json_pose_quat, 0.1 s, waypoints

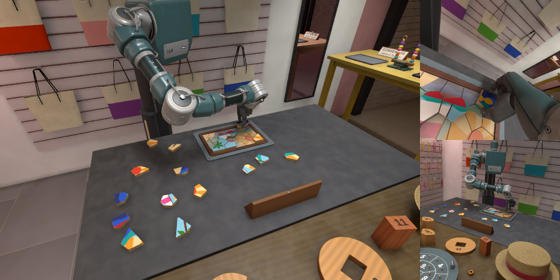R 353 157 43, -1 -1 -100, -74 67 0, 24, tips 15 19 125, 15 71 126, 7 45 64, -10 42 57, -22 42 52. Base. Camera 806 -601 562, -53 62 -58, 77 64 -3
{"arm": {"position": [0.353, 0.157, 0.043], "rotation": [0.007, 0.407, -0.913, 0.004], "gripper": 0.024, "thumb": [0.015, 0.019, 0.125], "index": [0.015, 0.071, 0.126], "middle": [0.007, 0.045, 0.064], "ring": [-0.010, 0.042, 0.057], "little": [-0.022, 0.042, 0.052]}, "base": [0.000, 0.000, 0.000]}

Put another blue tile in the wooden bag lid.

{"arm": {"position": [0.356, 0.163, 0.042], "rotation": [0.003, 0.409, -0.912, 0.003], "gripper": 0.008, "thumb": [0.016, 0.027, 0.124], "index": [0.016, 0.063, 0.124], "ring": [-0.010, 0.041, 0.058], "little": [-0.021, 0.041, 0.053]}, "base": [0.000, 0.000, -0.001]}
